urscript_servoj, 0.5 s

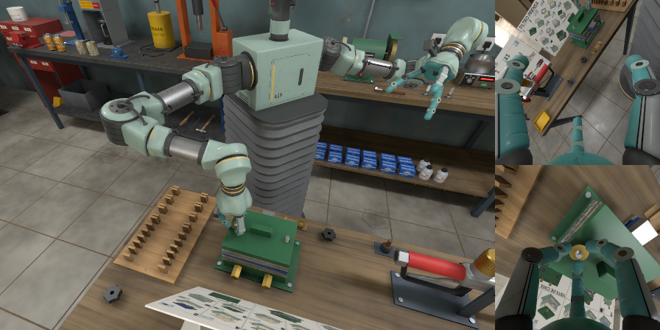R joints 94 72 -104 119 115 -96 23, 391 -374 137, 0 0 -100, 60 80 0, 24, tips 0 -18 146, 19 11 147, -17 10 146. L joints 63 57 -23 110 -97 108 -148, 435 218 403, 14 -78 -61, -98 -18 0, 142, tips 0 82 147, 71 -41 147, -71 -41 147. Torso joints 396. Base. Camera 791 -562 747, -65 37 -66, 50 87 0
servoj([1.6377, 1.2608, -1.8132, 2.0852, 2.0066, -1.6804, 0.4042]) # right
rq_move(212) # right
set_thumb([0.000, -0.018, 0.146]) # right
set_index([0.019, 0.011, 0.147]) # right
set_middle([-0.017, 0.010, 0.146]) # right
servoj([1.0940, 0.9964, -0.3957, 1.9282, -1.7002, 1.8875, -2.5898]) # left
rq_move(0) # left
set_thumb([0.000, 0.082, 0.147]) # left
set_index([0.071, -0.041, 0.147]) # left
set_middle([-0.071, -0.041, 0.147]) # left
set_torso([0.396])
set_base([0.000, 0.000, 0.0000])

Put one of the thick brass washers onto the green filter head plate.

servoj([1.7133, 1.2572, -1.8001, 2.1051, 2.1041, -1.7639, 0.4565]) # right
rq_move(173) # right
set_thumb([0.000, -0.033, 0.146]) # right
set_index([0.030, 0.018, 0.147]) # right
set_middle([-0.028, 0.017, 0.146]) # right
set_base([0.000, 0.000, 0.0001])
